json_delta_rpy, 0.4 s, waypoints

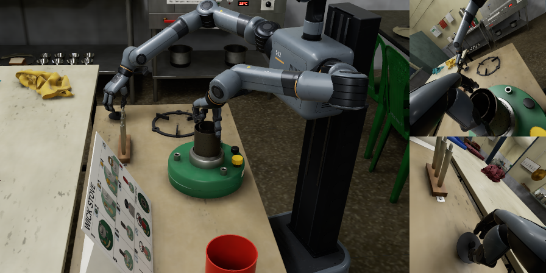R 630 -454 48, -1 1 -100, 94 34 -1, 33, tips 17 22 123, 26 72 125, 6 71 124, -13 40 67. L 449 65 201, -3 -3 -100, -18 98 -2, 95, tips 17 8 123, 29 -103 124, 6 -103 125, -14 -43 57. Camera 1021 1336 976, -35 -79 -51, -92 38 4

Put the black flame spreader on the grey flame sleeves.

{"right": {"position": {"x": 0.8, "y": -0.1, "z": -18.2}, "grip": 0.25, "thumb": {"thumb_x": 0.0, "thumb_y": 4.0, "thumb_z": 0.0}, "index": {"index_x": 0.0, "index_y": -5.0, "index_z": 0.0}, "middle": {"middle_x": 0.0, "middle_y": -5.0, "middle_z": 0.0}, "ring": {"ring_x": 0.0, "ring_y": 0.0, "ring_z": -0.7}}, "left": {"position": {"x": 13.6, "y": 38.7, "z": 43.3}, "rotation": {"roll": 1.8, "pitch": 0.2, "yaw": 0.0}, "grip": 0.63, "thumb": {"thumb_x": 0.1, "thumb_y": -19.4, "thumb_z": 0.4}, "index": {"index_x": -1.8, "index_y": 15.4, "index_z": 0.3}, "middle": {"middle_x": 0.0, "middle_y": 19.1, "middle_z": -0.4}, "ring": {"ring_x": 0.0, "ring_y": 2.7, "ring_z": 10.6}}}
